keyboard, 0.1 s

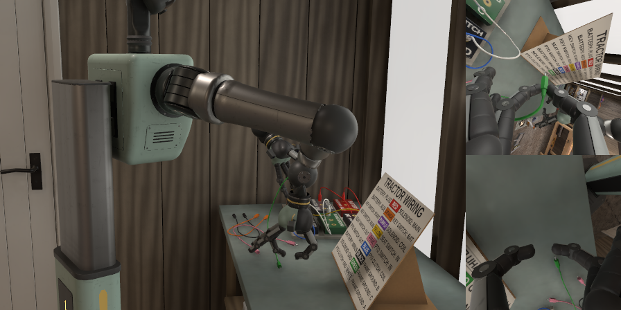R 157 528 1296, -11 99 2, -97 -11 20, 23, tips 0 -21 129, 23 103 129, 0 19 131, -23 102 129. L 223 382 1608, 52 63 -58, 35 -77 -53, 4, tips 0 13 144, 23 -78 145, 0 -9 146, -23 -77 145. Base. Camera 606, 0 19 98, 100 -1 0

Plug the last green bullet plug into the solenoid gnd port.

R> a2 r6 w11 q1 L> x4
